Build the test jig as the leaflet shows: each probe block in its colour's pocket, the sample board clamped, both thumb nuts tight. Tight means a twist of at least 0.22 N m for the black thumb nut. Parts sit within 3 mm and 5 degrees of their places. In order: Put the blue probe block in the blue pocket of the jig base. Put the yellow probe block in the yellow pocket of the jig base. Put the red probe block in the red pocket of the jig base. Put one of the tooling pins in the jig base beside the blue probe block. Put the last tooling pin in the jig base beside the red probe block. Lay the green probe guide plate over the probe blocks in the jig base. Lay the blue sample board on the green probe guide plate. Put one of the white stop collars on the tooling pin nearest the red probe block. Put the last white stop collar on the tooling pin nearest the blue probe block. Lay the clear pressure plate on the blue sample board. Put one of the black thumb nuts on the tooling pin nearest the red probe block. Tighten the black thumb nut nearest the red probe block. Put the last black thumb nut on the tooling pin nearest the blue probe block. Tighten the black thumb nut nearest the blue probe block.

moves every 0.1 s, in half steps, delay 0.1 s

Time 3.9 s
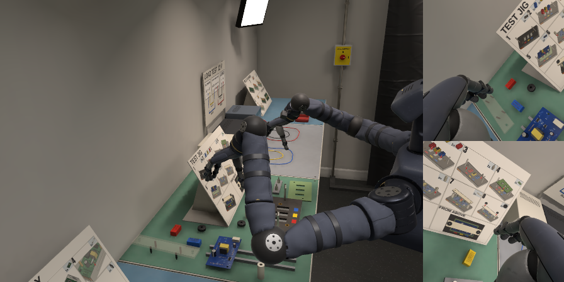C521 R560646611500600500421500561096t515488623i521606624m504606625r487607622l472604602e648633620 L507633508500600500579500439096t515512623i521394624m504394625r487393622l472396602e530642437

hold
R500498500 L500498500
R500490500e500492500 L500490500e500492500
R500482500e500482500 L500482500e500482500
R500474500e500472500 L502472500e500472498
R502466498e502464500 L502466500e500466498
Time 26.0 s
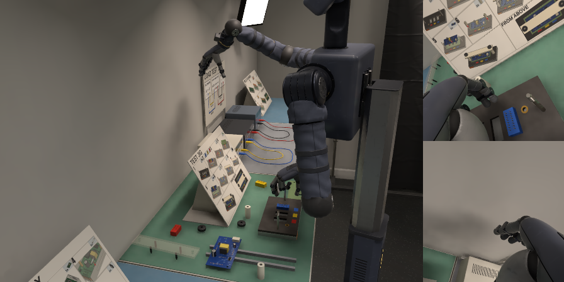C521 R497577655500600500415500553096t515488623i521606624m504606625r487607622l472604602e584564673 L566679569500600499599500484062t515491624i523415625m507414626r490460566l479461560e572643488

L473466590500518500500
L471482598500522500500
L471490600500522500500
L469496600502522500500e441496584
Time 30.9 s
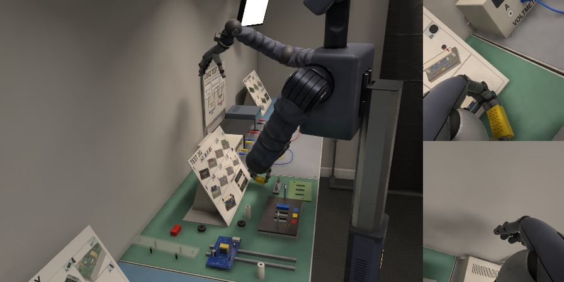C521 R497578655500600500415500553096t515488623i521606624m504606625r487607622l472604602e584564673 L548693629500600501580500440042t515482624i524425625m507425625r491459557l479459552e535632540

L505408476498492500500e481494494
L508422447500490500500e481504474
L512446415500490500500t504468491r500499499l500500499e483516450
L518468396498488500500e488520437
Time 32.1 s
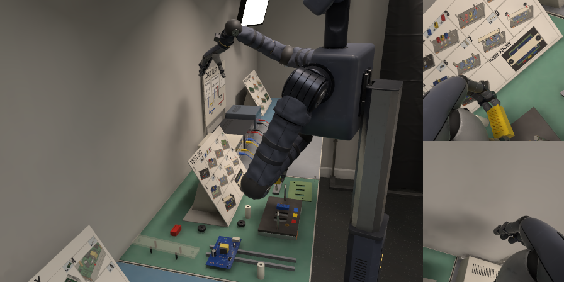C521 R497578655500600500415500553096t515488623i521606624m504606625r487607622l472604602e584564673 L557671574500600501592500462042t515482624i524425625m507425625r490457556l478458551e531639500

L517548412498490500500e564504380
L510564447498492500500e562498412
L504574480500494502500e544500453
L500566498
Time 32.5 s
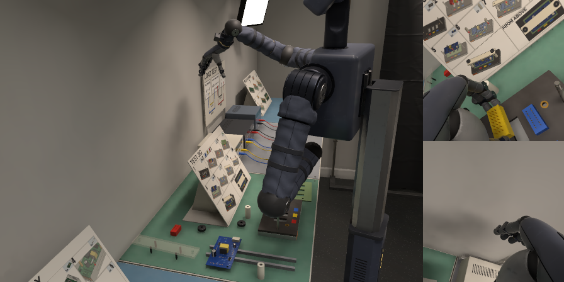C521 R497577655500600500415500553096t515488623i521606624m504606625r487607622l472604602e584564673 L559680559501600500595499468042t515482624i524425625m507425625r490457556l478458551e541639483

L500550502500498500500
L500526502
L500508500
hold
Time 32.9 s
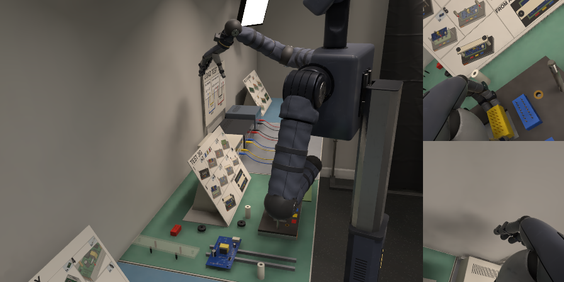C521 R497578656500600500415500553096t515488623i521606624m504606625r487607622l472604602e584564673 L559691559500600500595500470042t515482624i524425625m507425625r490457556l478458551e544640480

hold
L502504500
L502508502500500498500
L502510502
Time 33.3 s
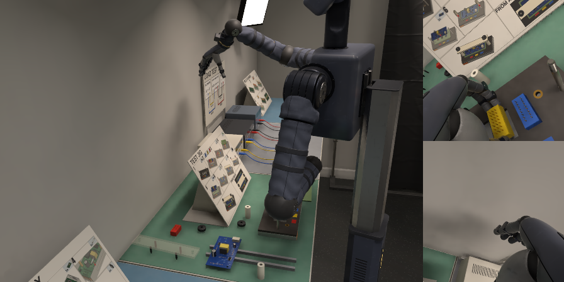C521 R497577655500600500415500553096t515488623i521606624m504606625r487607622l472604602e584564673 L559691559500600500595500470042t515482624i524425625m507425625r490457556l478458551e544640480

L500510500
L500512498
L500514498
L500510500
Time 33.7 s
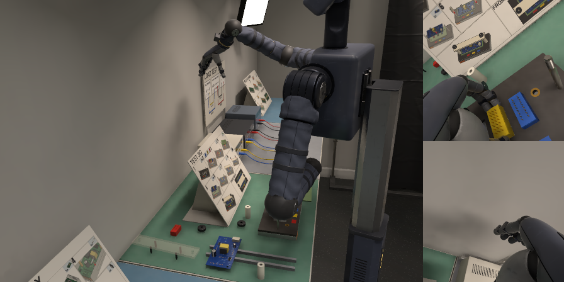C521 R497577655500600500415500553096t515488623i521606624m504606625r487607622l472604602e584564673 L559694559501600500595499470042t515482624i524425625m507425625r490457556l478458551e544640480

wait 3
Lt502483497i499508499m500508499
Lt500501500i500501500m500501500
Lt500501500i500499500m500499500
L502500500t500502500i500497500m500497500
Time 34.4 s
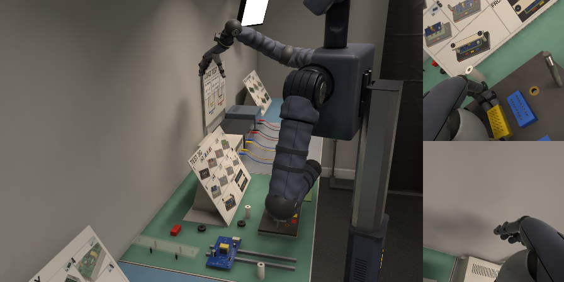C521 R497577655500600500415500553096t515488623i521606624m504606625r487607622l472604602e584564673 L559695559501600500595499470044t516483624i524425625m507425625r490457556l478458551e544640480

Lt500503500i500496500m500496500
Lt500507500i500492500m500492500r500501502l500501501
Lt500506500i500495500m500492500r500503503l501503503
Lt500503500m499493500r500502506l500501504
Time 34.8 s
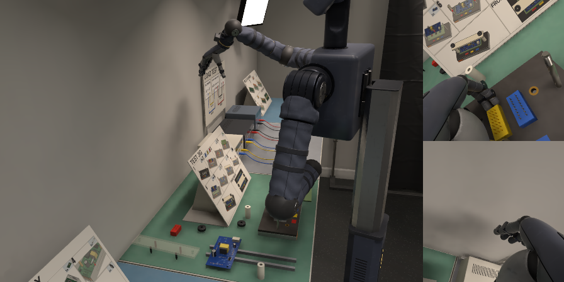C521 R497577655500600500415500553096t515488623i521606624m504606625r487607622l472604602e584564673 L560695559501600500595499470053t515488624i524420625m507420625r490457556l478458551e544640481

L498496500m499495500r500501504l501501503
L498478500t500499500r500500503l501501506
L496458497m500502500r500500502e492498500
L485444493m500504500r500500502e483492495
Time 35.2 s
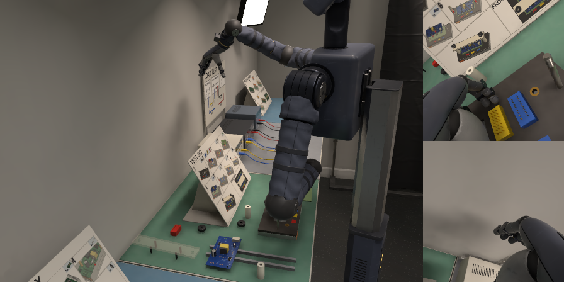C521 R497577655500600500415500553096t515488623i521606624m504606625r487607622l472604602e584564673 L559693559501600500595499470061t515491624i524417625m506412625r490460562l479461556e544640480

L466438485r500500502e472486485
L444438475r500500502e459476472
L424442469r500500502e448468462
L414452471e443460459
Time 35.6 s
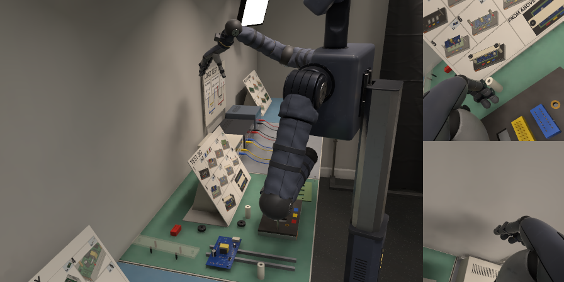C521 R497577655500600500415500553096t515488623i521606624m504606625r487607622l472604602e584564673 L553680556501600500595499470059t515490624i524417625m506416625r490460564l479461559e538637477

L407462476r500500501e440454462
L401472483e439450466
L398480489500500502500e445448469
L396482490e449446470
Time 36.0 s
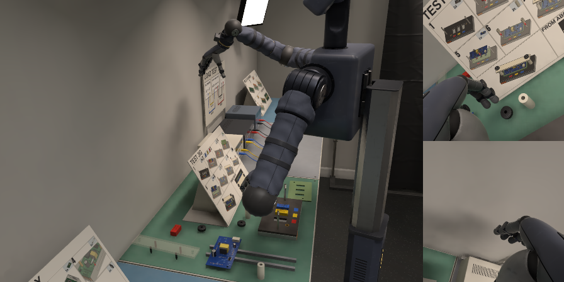C521 R497577655500600500415500553096t515488623i521606624m504606625r487607622l472604602e584564673 L533672551501600500595499470059t515490624i524417625m506416625r490460566l479461559e525627468

L397482486e453444469
L400476481e457440467
L403468477
L407458474
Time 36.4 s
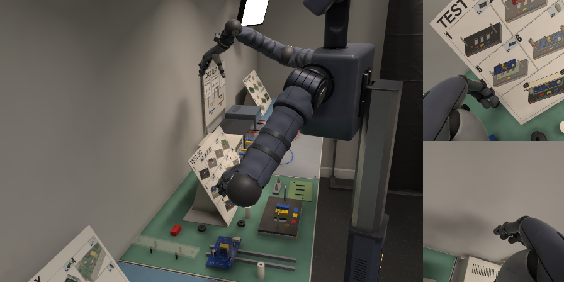C521 R497578655500600500415500553096t515488623i521606624m504606625r487607622l472604602e584564673 L511668548500600500595500470059t515490624i524417625m506416625r490460566l479461559e515615462

L412452469
L418446462
L425440457
L433434455
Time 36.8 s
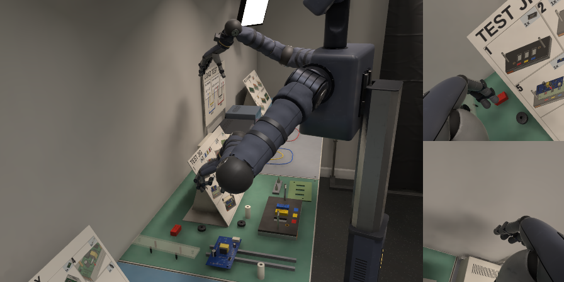C521 R497577655500600500415500553096t515488623i521606624m504606625r487607622l472604602e584564673 L489656541500600500595500470059t515490624i524417625m506416625r490460566l479461559e509595451

L440430452
L447426449
L457426447
L477430451
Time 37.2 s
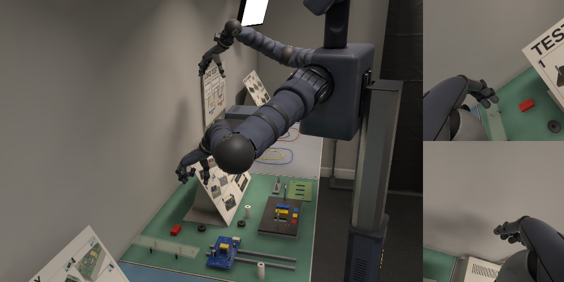C521 R497577655500600500415500553096t515488623i521606624m504606625r487607622l472604602e584564673 L477641530500600500595500470059t515490624i524417625m506416625r490460566l479461559e511576442

L492438458
L492452468
L488466477
L490480488
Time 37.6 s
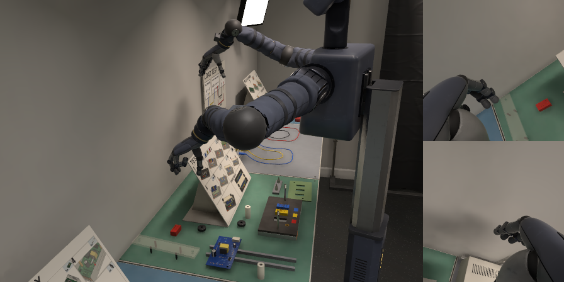C521 R497577655500600500415500553096t515488623i521606624m504606625r487607622l472604602e584564673 L474630522500600500595500470059t515490624i524417625m506416625r490460566l479461559e515564437

L495494495
hold
hold
hold
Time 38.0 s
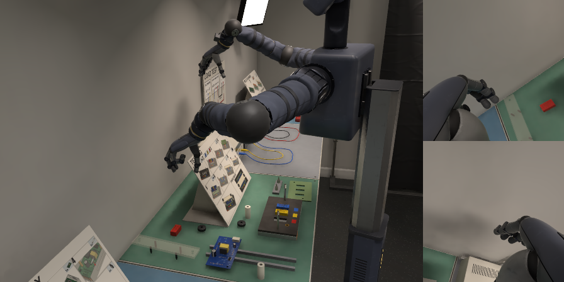C521 R497578655500600500415500553096t515488623i521606624m504606625r487607622l472604602e584564673 L473627521500600500595500470059t515490624i524417625m506416625r490460566l479461559e516561436

L500500502
L495498505498504502500
L488496508494510501500
L484496511492514500500
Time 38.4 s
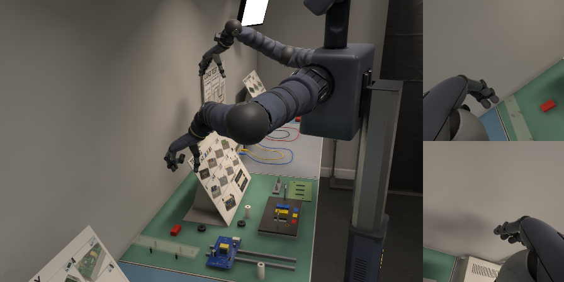C521 R497577655500600500415500553096t515488623i521606624m504606625r487607622l472604602e584564673 L472627521500600499595500468059t515490624i524417625m506416625r490460566l479461559e516562436

L479494516490518500500
L475490522488522498500
L475488524489528496500
L475486526489532496500e476550528
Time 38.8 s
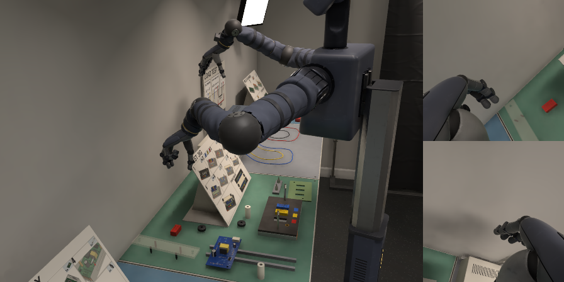C521 R497577655500600500415500553096t515488623i521606624m504606625r487607622l472604602e584564673 L467625525500600491589496454059t515490624i524417625m506416625r490460566l479461559e512569439

L476484528489536496500e475560534
L480484529491540492500e477562536
L482482531495544493500e478558541
L486482530498546491500e482560541
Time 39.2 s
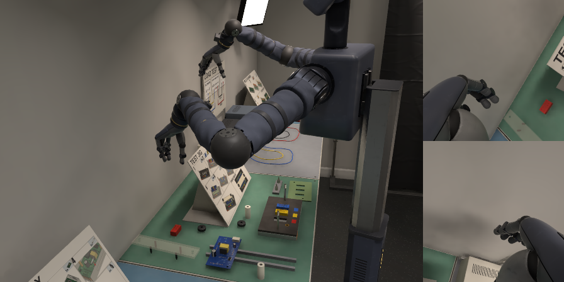C521 R497578655500600500415500553096t515488623i521606624m504606625r487607622l472604602e584564673 L463622531501599484572488432059t515490624i524417625m506416625r490460566l479461559e507581446

L490482529502548492500e483558546
L493482527505548493500e488556542
L495484524509548496500e492552541
L498484520511546496500e494548540
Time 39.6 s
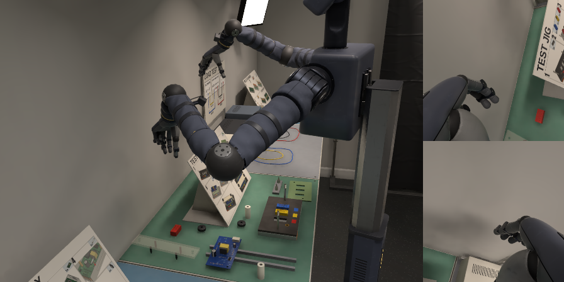C521 R497578655500600500415500553096t515488623i521606624m504606625r487607622l472604602e584564673 L461618537502599486543486411059t515490624i524417625m506416625r490460566l479461559e504593455

L499488518513542496500e497542538
L499488516515536499500e498534534
L502492513512530500500e499528526
L502494509510522500500e500522520
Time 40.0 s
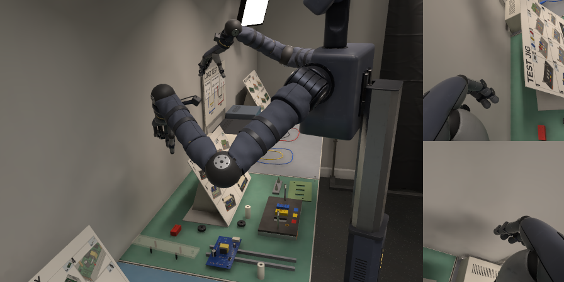C521 R497577655500600500415500553096t515488623i521606624m504606625r487607622l472604602e584564673 L460615541500600495515495401059t515490624i524417625m506416625r490460566l479461559e503602463

L501494506508514500500e499514514
L500498502504508501500
hold
L500498500
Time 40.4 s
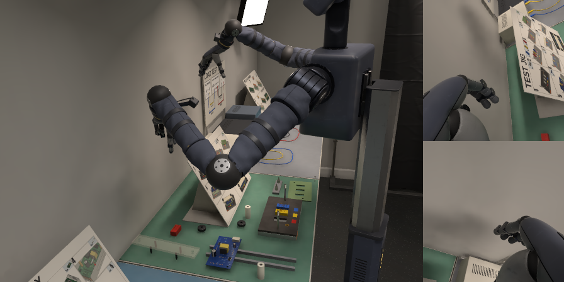C521 R497578655500600500415500553096t515488623i521606624m504606625r487607622l472604602e584564673 L460615542500600500505500400059t515490624i524417625m506416625r490460566l479461559e503605466

hold
hold
L500522500500504500500t500502500i500498500m500498500
L498546500500510500500
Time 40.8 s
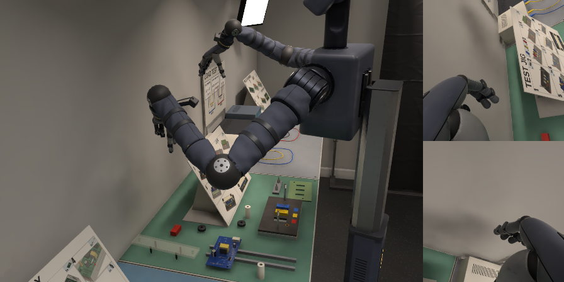C521 R497577655500600500415500553096t515488623i521606624m504606625r487607622l472604602e584564673 L460615543500600500505500400059t515490624i524417625m506416625r490460566l479461559e503605467

L498568502500518500500
L496582501500524500500
L495594503500530500500
L495600503500534500500
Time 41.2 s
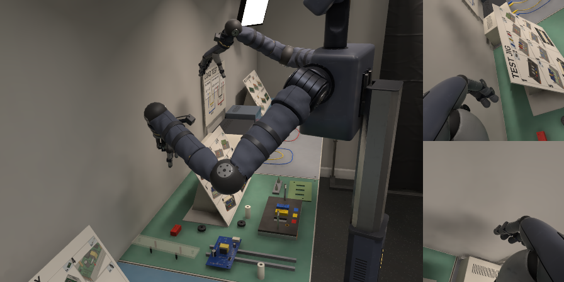C521 R497577655500600500415500553096t515488623i521606624m504606625r487607622l472604602e584564673 L460630543500600500490500400062t515492624i524415625m506414625r490460566l479461559e505609467

L495604503500534500500
L494606501500530500500
L494608501500520500500
L495606503500510502500
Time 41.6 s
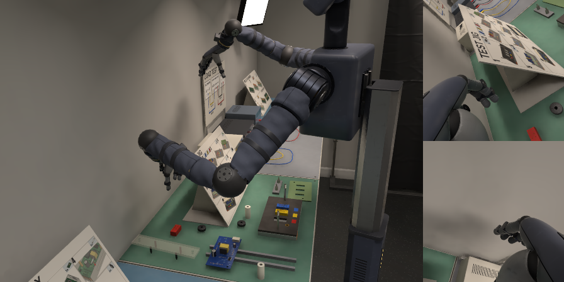C521 R497577655500600500415500553096t515488623i521606624m504606625r487607622l472604602e584564673 L458653543501600500468500405062t515492624i524415625m506414625r490460566l479461559e507614472

L496606501
L496602501
L496592501
L495578503
